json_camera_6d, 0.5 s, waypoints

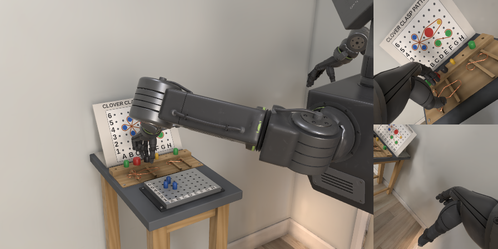R 475 -132 1329, -1 94 35, -67 -27 69, 81, tips 13 -10 103, 18 89 104, 3 90 105, -11 90 102, -24 88 86. L -124 104 1212, 0 94 34, 53 29 -80, 35, tips 12 -15 104, 20 -63 105, 6 -63 105, -8 -34 54, -18 -33 48. Base. Camera 1378, 1 -93 -35
{"right": {"position": [0.475, -0.132, 1.329], "rotation": [-0.742, 0.232, -0.629, -0.670, -0.265, 0.693], "gripper": 0.081, "thumb": [0.013, -0.010, 0.103], "index": [0.018, 0.089, 0.104], "middle": [0.003, 0.090, 0.105], "ring": [-0.011, 0.090, 0.102], "little": [-0.024, 0.088, 0.086]}, "left": {"position": [-0.124, 0.104, 1.212], "rotation": [0.848, -0.184, 0.497, 0.530, 0.288, -0.798], "gripper": 0.035, "thumb": [0.012, -0.015, 0.104], "index": [0.020, -0.063, 0.105], "middle": [0.006, -0.063, 0.105], "ring": [-0.008, -0.034, 0.054], "little": [-0.018, -0.033, 0.048]}, "base": [0.000, 0.000, 0.000]}

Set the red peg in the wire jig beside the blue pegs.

{"right": {"position": [0.475, -0.132, 1.328], "rotation": [-0.742, 0.233, -0.629, -0.670, -0.266, 0.693], "gripper": 0.081, "thumb": [0.013, -0.010, 0.103], "index": [0.018, 0.089, 0.104], "middle": [0.003, 0.090, 0.105], "ring": [-0.011, 0.090, 0.102], "little": [-0.024, 0.088, 0.086]}, "left": {"position": [-0.170, 0.093, 1.265], "rotation": [0.846, -0.188, 0.499, 0.533, 0.301, -0.791], "gripper": 0.035, "thumb": [0.013, -0.015, 0.104], "index": [0.020, -0.063, 0.105], "middle": [0.006, -0.063, 0.105], "ring": [-0.008, -0.033, 0.056], "little": [-0.018, -0.033, 0.049]}, "base": [0.000, -0.001, 0.000]}
